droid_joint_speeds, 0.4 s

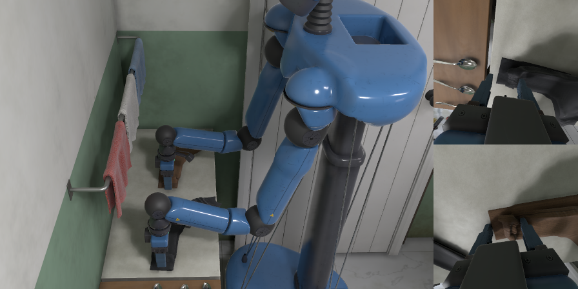R joints -11 9 99 -2 -108 11, 478 -145 797, 0 -4 -100, -1 -100 4, 62. L joints 5 9 105 0 -114 -5, 480 247 834, 0 0 -100, 0 -100 0, 55. Torso joints 649. Base. Camera 364 1187 2014, -4 -79 -62, -100 4 2

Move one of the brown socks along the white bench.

[0.05, -0.01, 0.00, 0.00, 0.01, -0.05, 0.38, 0.00, 0.00, 0.00, 0.00, 0.00, 0.00, 0.41, 0.000, 0.000, 0.000, 0.000]
